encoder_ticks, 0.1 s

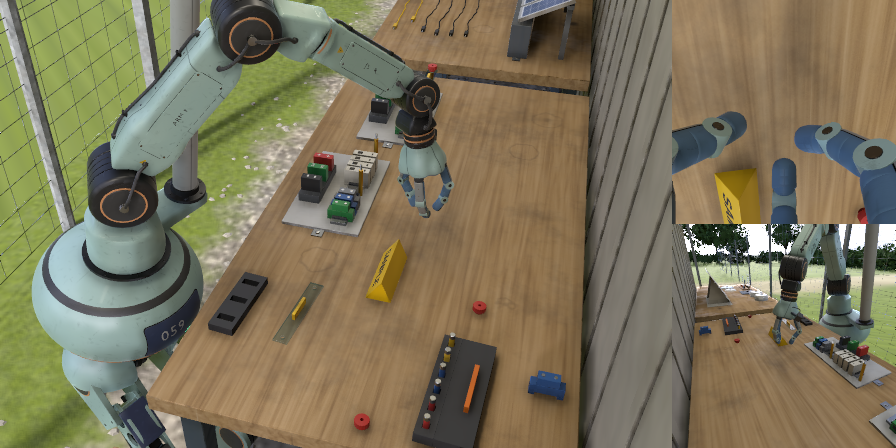R joints -51 27 93 -18 46 74, 364 420 80, 17 6 -98, 96 -23 15, 32, tips 0 -38 147, 15 9 147, -15 9 147. Torso joints 228. Base. Camera 895 -664 935, -46 65 -60, 82 57 0
1473,2358,3104,1848,2571,2887,32,0,-38,147,15,9,147,-15,9,147,228,0,0,2048

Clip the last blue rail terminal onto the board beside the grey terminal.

1539,2350,3109,1840,2532,2941,32,0,-37,147,15,9,147,-15,9,147,228,0,0,2048
